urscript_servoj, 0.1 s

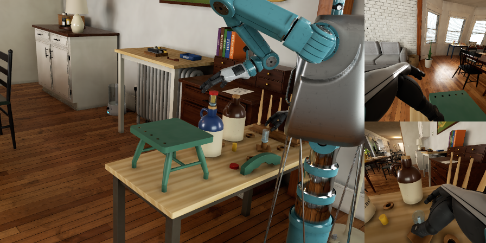R joints -26 16 16 96 48 -19 28, 349 -386 131, 51 47 -72, 67 -74 -1, 42, tips 15 8 124, 15 86 126, 6 43 74. L joints 121 13 -136 143 60 -104 -135, 397 197 439, 71 -9 -70, -18 -98 -6, 96, tips 15 12 123, 21 -106 124, 4 -106 125. Torso joints 381. Base. Camera -229 1414 763, 50 -80 -33, -84 -54 5
servoj([-0.4456, 0.2800, 0.2846, 1.6708, 0.8406, -0.3257, 0.4968]) # right
rq_move(144) # right
set_thumb([0.015, 0.008, 0.124]) # right
set_index([0.015, 0.086, 0.126]) # right
set_middle([0.006, 0.043, 0.074]) # right
servoj([2.1068, 0.2291, -2.3688, 2.5043, 1.0407, -1.8077, -2.3641]) # left
rq_move(0) # left
set_thumb([0.015, 0.012, 0.123]) # left
set_index([0.021, -0.106, 0.124]) # left
set_middle([0.004, -0.106, 0.125]) # left
set_torso([0.381])
set_base([0.000, 0.000, 0.0000])

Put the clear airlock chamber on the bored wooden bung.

servoj([-0.4189, 0.2882, 0.2521, 1.6153, 0.8552, -0.2883, 0.4809]) # right
rq_move(158) # right
set_thumb([0.015, 0.012, 0.124]) # right
set_index([0.015, 0.082, 0.126]) # right
